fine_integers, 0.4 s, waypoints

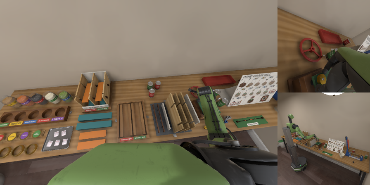R 473 -503 129, -18 -17 -97, 70 -71 0, 18, tips 17 24 124, 15 70 125, 6 43 74, -10 40 66. Base. Head 0 58. Camera 119 0 803, 53 0 -85, 0 -100 0
47317,-50310,12866,28014,11464,-3549,1795,1721,2397,12422,1510,7037,12528,648,4347,7401,-987,4011,6572,0,0,0,2,10110

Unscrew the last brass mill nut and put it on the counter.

47077,-50489,12617,29977,8023,-2043,1781,1535,2385,12426,1491,6928,12520,638,4375,7346,-989,4006,6575,-3,0,-3,4,10106
